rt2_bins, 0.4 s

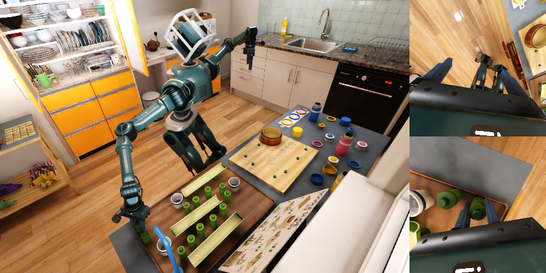R 103 -769 50, 4 -20 -98, -100 -9 -2, 30. L 302 359 388, 1 0 -100, 34 -94 1, 110. Base. Camera 596 -1062 896, -34 71 -62, 92 38 -6

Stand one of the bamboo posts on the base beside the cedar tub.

0 139 150 169 127 129 127 200 128 128 128 128 128 128 0 128 128 128
